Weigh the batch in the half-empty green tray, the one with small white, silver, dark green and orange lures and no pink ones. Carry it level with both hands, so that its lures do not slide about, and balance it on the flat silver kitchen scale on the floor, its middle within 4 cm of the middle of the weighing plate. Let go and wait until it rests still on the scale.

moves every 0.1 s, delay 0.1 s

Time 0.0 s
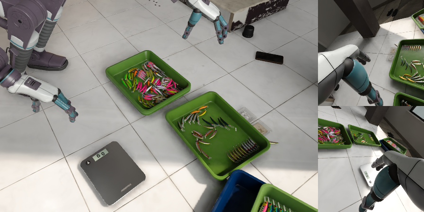C549 R403665389499600500598501479119t521486652i530630654m506630655e271573409 L541639461501600500402501521119t521514652i530370654m506370654e434609546

hold
R500503500 L500503500e496505495
R500509500e501505495 L500511500e490515486
R499518500e501510492 L499520500e485525480
R500524500e503514492 L499526500e484529479
R500526500e504516494 L500526500e486528480
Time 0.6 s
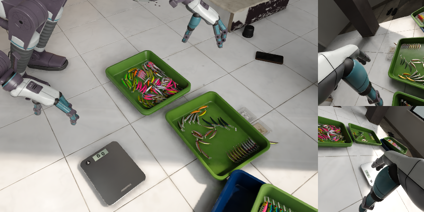C549 R402671389499600500598501479119t521486652i530630654m506630655e272575408 L541645461500600500402500521119t521514652i530370654m506370654e430614541

R501523500e503516496 L501523500e489525483
R501522500e503515497 L501520500e491522485
R501521500e503514497 L501518500e491519486
R500519500e503512497 L499518499e489517485
R499514500e501509496 L499515500e489515484
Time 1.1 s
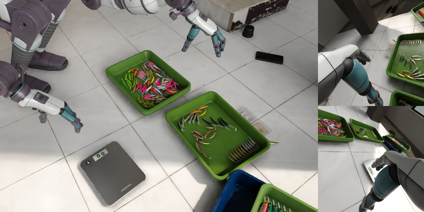C549 R403682389499600500598501479119t521486652i530630654m506630655e273583405 L541656461501600500402501521119t521514652i530370654m506370654e424627533

R499507500e500504497 L499508500e491509486
hold
R500500500
hold
hold
R508500499499499500500t500502501i500498501m500497500 L502501499499499500500t500498501i500502501m500503500e503499502
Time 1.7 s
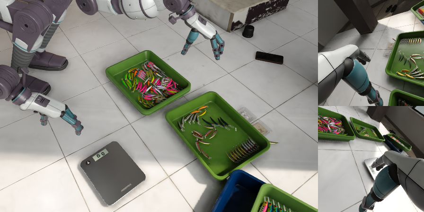C549 R403685389499600500598500479119t521486652i530630654m506630655e273585404 L541659461501600500402501521119t521514652i530370654m506370654e421631528

R516500497499498500500t500506501i500494501m500494500 L504502497499498500500t500494501i500506501m500506500e506498505
R526500494498496499500t500509501i500491501m500491500 L507504495498496500500t500491501i500509501m500509500e508498505
R533500492497495499500t500510501i500490500m500489500 L508505493497495499500t500490501i500510500m500511500e508498503
R543500491496493499500t500511500i500490500m500489500 L510508492496493499500t500490500i500510500m500511500e510497504
R551499490495492499500t500511500i500490500m500489500 L512510491495492499500t500489500i500510500m500511500e512496506
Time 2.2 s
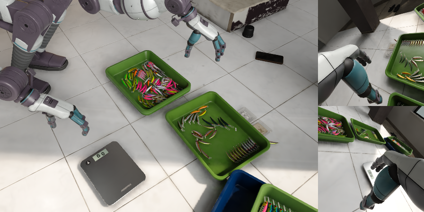C549 R412685387500600497599499484105t522495653i530620655m506621654e280591399 L543660460501600497401502516105t522505653i530380655m506379654e424630529

R555498488495492499500t500511500i500490500m500489500 L512512492494492499500t500489500i500510500m500511500e514496508
R555498488495492499500t500511500i500489500m500489500 L512512492494492499500t500489500i500511500m500511500e513496508
R554498488495492499500t500511500i500489500m500489500 L511513492495492499500t500489500i500511500m500511500e513496507
R554498488495492499500t500510500i500489500m500489500 L511513491495492499500t500490500i500511500m500511500e513496506
R555497489495492499500t500510500i500489500m500489500 L511514492495492499500t500490500i500511500m500511500e514495506
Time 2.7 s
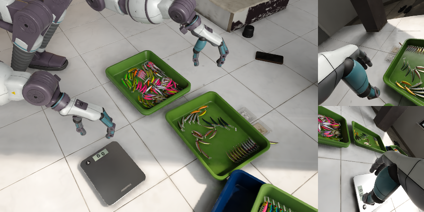C549 R439685381502599488600497499071t522512653i530603655m506604655e302603384 L549666455503599489400504502071t522488653i530397655m506396654e431628532

R555497489495491498500t500509500i500489500m500489500 L510514493494491499500t500491500i500511500m500512500e512495506
R554498489496491498500t500509500i500489500m500489500 L510514493494491499500t500491500i500511500m500512500e512495504
R554498488496492498500t500509500i500494500m500495500 L510514493495492498500t500491500i500506500m500505500e512495503
R554499488495492499500t500508500i500495500m500495500 L509515492495492499500t500492500i500505500m500504500e511495502
R554499488495492499500t500505499i500494499m500497499 L509515493494492499500t500495499i500506499m500503499e512495501
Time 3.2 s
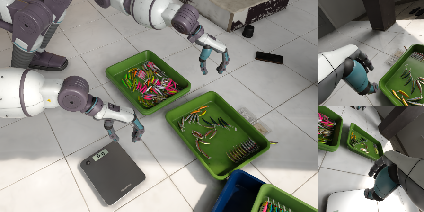C549 R467684374506598480599496514041t521526653i530587655m506588655e327609371 L555673450507598481401505486041t522474653i530413655m506413655e437625534

R554499489495491498500t500499500i500498500m500499500 L510514493494492499500t500501500i500502500m500501500e507496495
R555499489496491498500t500501500m500499500 L509516493495492499500t500499500m500501500e502498488
R554500488496492498500t500506499i500497499m500498500 L509515492495491499500t500494499i500503499m500502500
R554502488495492499500t500501500i500501500m500499500 L509516494495491499500t500499500i500499500m500501500
R554503489495492498500t499500500 L508516493495492498500t500499500
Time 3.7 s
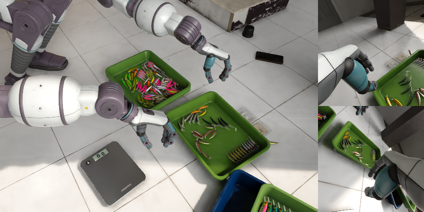C549 R495684367511595472596497528033t522531653i530584655m506585654e354610363 L560681446512596473404504472033t522469653i530416655m506415654e441623530

R554504489495491498500t500498501 L508516494495492498500
R553506489496491498500 L507516493495491499500t500501500
R552508489496492499500 L507516493495491499500
R547511490496493499500 L506515493496493499500e505496486
R541513492496493499500 L506513495496494499500e508495493
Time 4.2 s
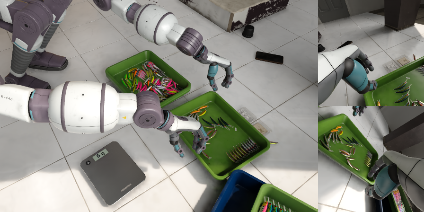C549 R523687360517592466590498543033t521531654i530585655m506585654e381608361 L564689442518592466410502457033t522469653i530415655m506416654e440622520

R533513494497494498500 L506510496497494499500e510494496
R526513495497496498500 L504508496497495499500e509495497
R518512497498497499500 L503506497498497499500e507496499
R512510498499497500500 L503505499499498500500e507496500
R506505499 Le505498500
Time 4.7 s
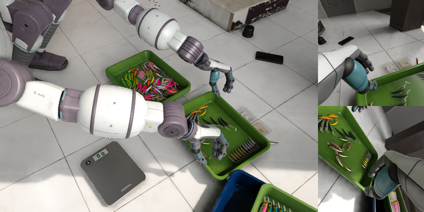C549 R539693356522590463586500551033t521531654i530585655m506585654e400605364 L567694440522590463414501449033t521469653i530415655m506416654e444620518

L500500500499499500500
hold
L500500500500500500500
R500502500 L501501499
R499510500 L499510499e506496502
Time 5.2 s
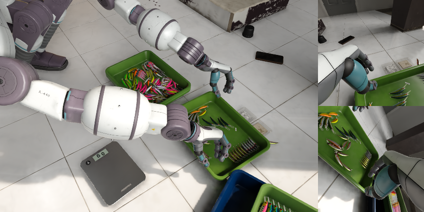C549 R540695356523590463585500552033t521531654i530585655m506585654e402605364 L568695440523590463414500448033t521469653i530415655m506416654e445619518

R498519501 L497520500e510495502
R498528500499500499500 L498528501e510494497
R499531500t500503500i500498500m500499500 L499529500t500499500i500502500m500501500e511492493
R500527501t500504500i500496500m500496500 L499526500t500496500i500504500m500504500e513491494
R501519500t500506499i500497500m500499500 L499519501i500504500e513492498
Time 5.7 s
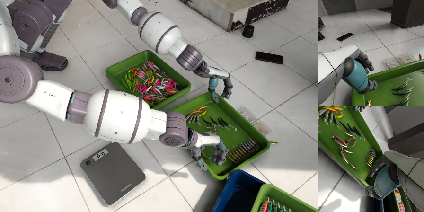C549 R540705356523590462585500552033t521532654i530584655m506585654e405607368 L567705440523590463414500448033t521469653i530416655m506416654e449616517

R500510500t501511497i500495498m500498499 L500509500t500499500i500501500m499500500e509495499
Rt501516495i500492497m500497498 Lt500494499i500504499m500501500
Rt501513497i500492498m500495499 Lt500499500i500501500
Rt500506499i500497500m500497500 Lt500498500i500502500
Rt500505499i500497500m500498500 Lt500494499i500505499m500503499
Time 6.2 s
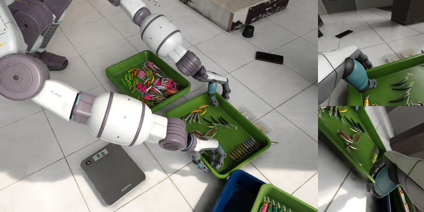C549 R540710356523590462585500552012t522546650i530575652m506580653e407607370 L567710440523590463414500448023t522463652i530421654m506419654e453614516

Lt500500501i500502500m500502500
Rt500507498i500495499m500497500 Lt500498500i500504500m500504500
Rt500507498i500495499 L500500500500499500500t500499501m500503501
Rt500508498i500494499m500497500 Lt500496500i500504500m500504500
Rt501509497i500493498m500498499 Li500504500m500505500
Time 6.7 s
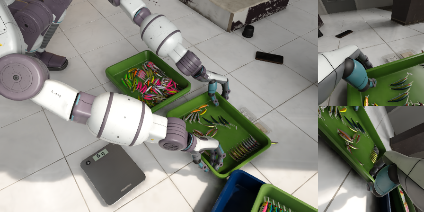C549 R540710356523590462585500552009t522546651i530575653m506576653e407607370 L567710440523590463415500448017t522461653i530424654m506423654e453614516

Lt500496500i500499500m500505500
Rt501510497i500492497m500498499 L500500500t500496500m500505500
Rm500498500 Lm500505500
Lt499496500m500505500
Rt500510497 Lt499496500m500505500
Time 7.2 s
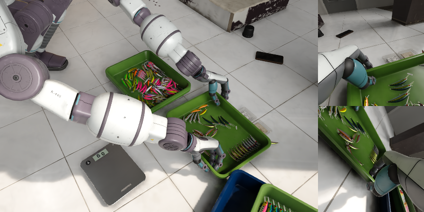C549 R540710356524590462585499552007t523547651i530574653m506574653e407607370 L567710440523590463415500448008t522455653i530424654m506430654e453614516

Rt500511497 Lt500496500m500501500
Lt500496500
Lt500499500i500501500m500502499
Ri499491498 Lt501493498i500505499m500505498
Lt502487495i500509497m500507497
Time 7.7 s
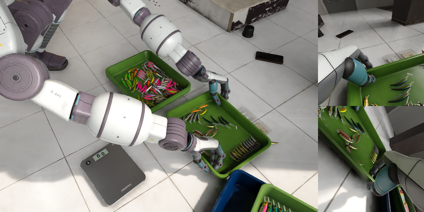C549 R540710356524590462585499552007t522547651i530574653m506574653e407607370 L567710440523590463415500448003t521452653i530424654m506432655e453614516

Lt502484494i500510497m500508497
Rt501512496i500490497m500497499
Lt501485494
Lm501508496
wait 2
R499496501 L499495501
R498490503 L498489503
R498482505 L498481505
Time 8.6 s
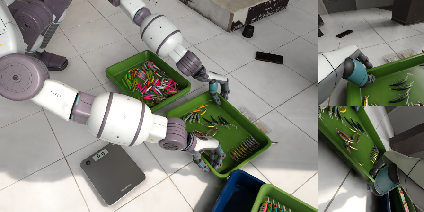C549 R540710356524590462585499552007t522547652i530574654m506574653e407607370 L567710440523590463415500448000t521450653i530428654m506434654e453614516

R497477505 L498477505
R498479502 L498480503
R499485501 L499485501
R500492501 L500492501
L500497500
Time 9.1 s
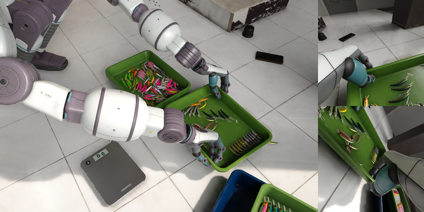C549 R539701358524590462585499552007t522547652i530574654m506574653e401607367 L566700442523590463415500448000t521450653i530428654m506434654e450617524

hold
hold
hold
Rt501513496m500498500
hold
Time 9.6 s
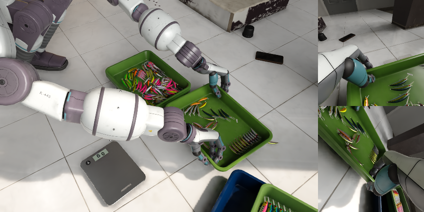C549 R539700358524590462585499552007t522547652i530574654m506574653e401607366 L566700442523590463415500448000t521450653i530428654m506434654e450617524

hold
Ri500489496
hold
hold
hold
hold
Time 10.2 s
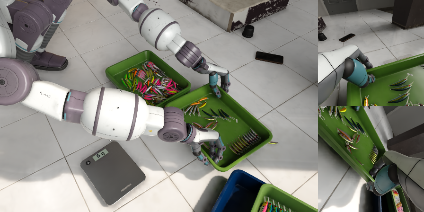C549 R539700358524590462585499552007t522547652i530574654m506574654e401607366 L566700442523590463415500448000t521450653i530428654m506434654e450617524

R500499500500500501500
hold
hold
hold
R496499497 L496498498
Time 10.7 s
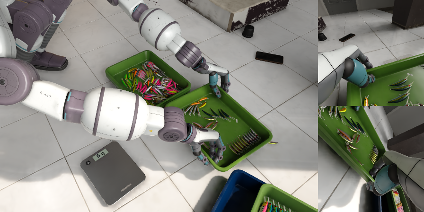C549 R539700358523590463585500552007t523547652i530574654m506574654e401607366 L566700442522590463415500448000t521450653i530428654m506434654e450617524

R491497495 L491496495500500499500
R484496491 L484495491
R479495489 L479495489e489507504
R472495485499500500500 L474495485500500499500e486508503
R469494483 L469495484e483510501
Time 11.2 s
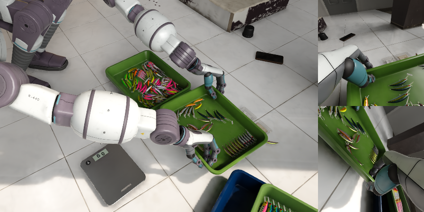C549 R533699355523590462585500552007t523547652i530574654m506574654e395606363 L560698439523590463415500448000t521450652i530428654m506434654e446620525

R466496481 L466495482500500499500e480511498
R467496481500500499500 L467495482e480510497
R466497481 L467496481500500499500e481508497
R466497481 L466497481500500499500e482508496
R465497481500501500500 L468498481500501499500
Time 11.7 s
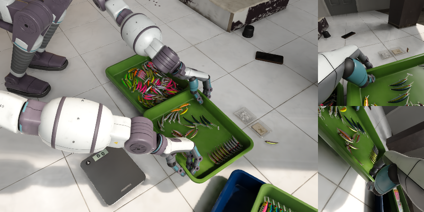C549 R515696345525589462585498552007t523547652i530574654m506574654e379602354 L542696429524589462415501448000t521450653i530428654m506434654e437624525

R463498482500502500500 L469499481500502499500
R460499483499504501500 L473498480500504499500
R458499484499506501500 L474499479500505500500
R455500486500508501500e456503506 L478499478500507500500e496501498
R453501487500509500500 L480499477500509500500
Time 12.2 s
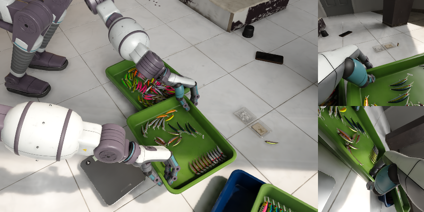C549 R494695337522589460589499546007t523547652i530574654m506574654e361598348 L526696419522589461412501453000t521450653i530428654m506434654e429627523

R451502490499511500500 L483500476500511499500
R450501491499513500500 L484500474500513500500
R448502493499514501500 L485501473500514500500
R448502494499515501500 L485500471500514500500e509496496
R448504496499515501500t501514495i499489496 L485501469500515500500
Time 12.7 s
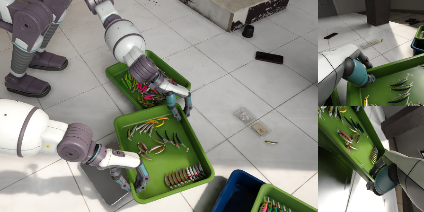C549 R469696333514589457596498527007t523547652i530574654m506574654e336602358 L517697406513590458404502473000t521450652i530428654m506434654e429627521

R448504498499516501500 L486502468499516500500
R448505500499517501500 L485503466499516500500e516492492
R449505502499517501500 L485502465499516499500e527487492
R451506502499516501500e470518562 L484503464499516499500e534482490
R453507503499516501500e476516561 L483505465500516500500e535479487
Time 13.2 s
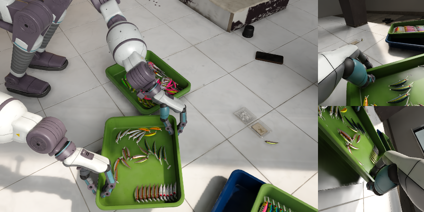C549 R442698332501589455600498499007t522547652i530574654m506574654e314610382 L509699389502590456400502501000t521450652i530428654m506434654e437623517

R459508503499514501500e482513555 L483505468500514501500e533478484
R465507503499512501500e488510546 L485505472500512501500e529479483
R472507503499510501500 L487505477499510500500e523481484
R478507503500508501500 L489504481499507500500e517484485
R485505502500506501500 L492503487500505500500
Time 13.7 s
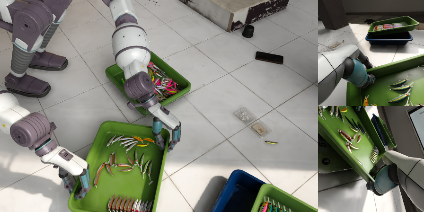C549 R423701333491589455597498478007t523547652i530574654m506574654e305615407 L500702374492590456403502522000t521450652i530428654m506434654e452613508

R489503501500504501500 L494502490500504500500
R495502501 L497501495
hold
L500499500
R500499501
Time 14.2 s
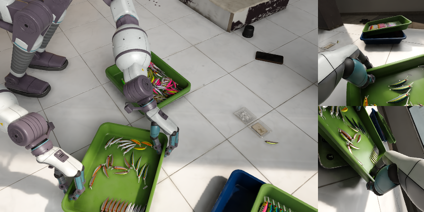C549 R419703333489589456596499473007t522547652i530574654m506574654e305616413 L498703371490590457404502527000t521450652i530428654m506434654e454610504

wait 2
R501501500499500500500 L500500500
R501502500 L500503500499500500500
R500504501 L500505500
R500504500 L499505500
R500504500 L499504500
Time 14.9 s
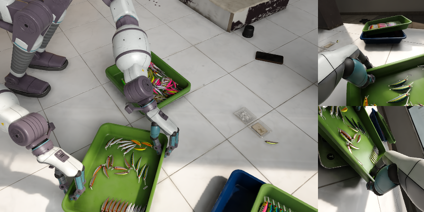C549 R419703333489589455596498473007t522547652i530574654m506574654e305616414 L498704371489589456404502527000t521450652i530428654m506434654e453610504

R501503500 L500504500
R501503501t500514495m500499500 L500503500
R500503501 L500503500
R500499500 L500499500
Lt500484495
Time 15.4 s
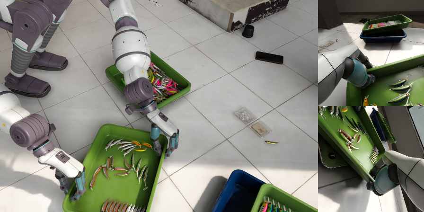C549 R419705333489589455596498473007t522547652i529573654m506574654e306617414 L498706371489589456404502527000t521450652i530428654m506434654e452611503

hold
hold
hold
hold
R500500500t501510497i500492498 L499500500500500500500t500489496i500505498m501506497
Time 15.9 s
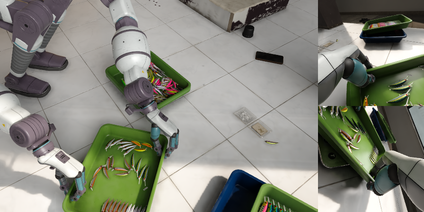C549 R419705333489589455596498473007t522547652i529574654m506574654e306617414 L498706371489589456404501527000t521450653i530428654m506434654e452611503

Rt500503499i500498499m500499500 Lt500497499i500502499m500502499
Rt500499500i500501500m500501500 Lt500501500i500499500m500499500
hold
Rt500499500i500501500m500502500 Lt500501500
Ri500501500 Lt500501500i500499500m500499500
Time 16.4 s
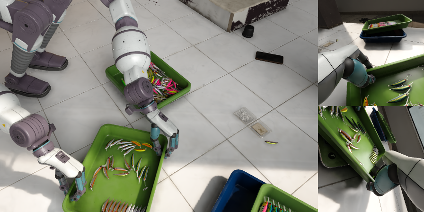C549 R419705333489589455596498473010t522545652i529575654m506575654e306617414 L498706371489589456404501527002t521452653i530426654m506432655e452611503

Rt500497500i500503500m500504500 Lt500504500i500497500m500497500
Rt500490500i500508500m500507500 Lt500510500i500492500m500490500
Rt500488500i500509500m500508500 Lt500512500i500487500m500487499
Rt500490501i500507501 Lt500513500i500486500m500487500
Ri500502501 Li500492500
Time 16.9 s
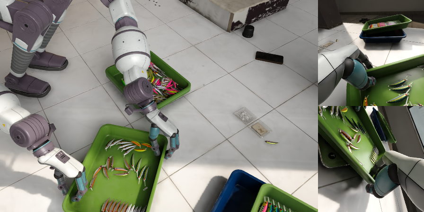C549 R419705333489589455596499473025t522537652i529582654m506582654e306617414 L498706371489589456404501527019t521460653i530418654m506424655e452611503

Li500498500m500496500
R500499500 L500499500i500502500
R500493501 L500493500t501501500i500503500
R500486500 L501486500i500503500
R500478500 L501477500i500503500
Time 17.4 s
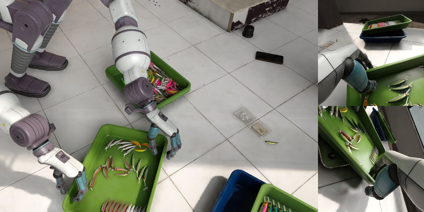C549 R419704333489589455596499473033t521532653i529584655m506584654e305617414 L498705371489589456404501527034t521468653i530412654m505416654e452611504

R500471500t500499500i500501500m500501500 L500470500t500504500i500499500m500496500e514495514
R500462500t500495500i500505500m500505500 L500462500t500507500i500494500m500493500e517493516
R500457499t500492500i500508500m500508500 L501458500t500510500i500491500m500490500e518492515
R500460500t500489500i500511500m500511500 L500460499t500511500i500489500m500489500e515492512
R501467500t500488500i500511500m500511500 L501466500t500512500i500489500m500489500e513492509
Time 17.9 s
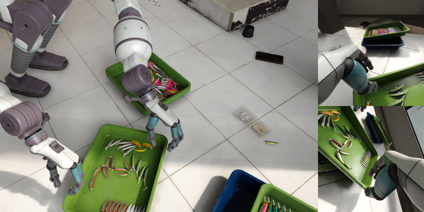C549 R419688333489589455596498473041t521528653i529589655m506589654e300612410 L498689371490589456404502527045t521474653i530408654m505409654e459609511

R500476500t500488500i500511500m500511500 L501475499t500510500i500492500m500491500e509494506
R500484500 L501483500t500506500e507496504
R500492500 L500492500
L500497500
hold
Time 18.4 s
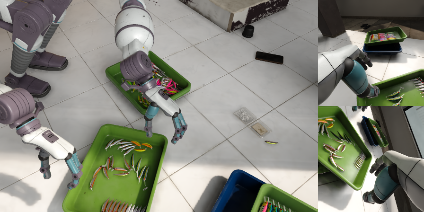C549 R419676333489589455596499473069t521513653i530602655m506603654e297609408 L498677371489589456404502527069t521487653i530398654m505397654e463606514

hold
hold
hold
hold
hold
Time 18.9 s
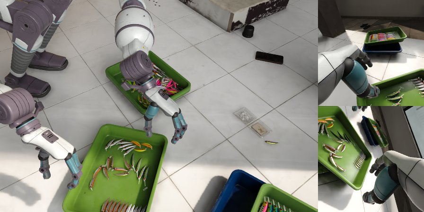C549 R419676333489589455596499473070t521513653i530603655m506603654e297609408 L498677371489589456404501527070t521487653i530397654m505397654e463606514

hold
hold
hold
hold
hold
